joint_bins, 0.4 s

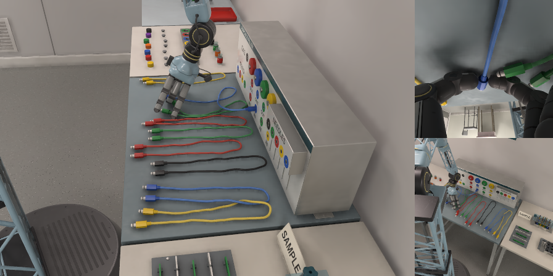R joints -5 79 -13 94 44 38 85, 556 -6 856, -36 22 -91, -60 -79 5, 14, tips 0 -21 157, 30 124 157, 0 17 160, -30 124 157. Torso joints 858. Camera 34 -1026 1566, 44 65 -62, 84 -54 3

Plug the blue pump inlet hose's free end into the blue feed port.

128 127 128 128 128 128 128 0 128 138 122 128 124 131 128 111 117 128 125 131 128
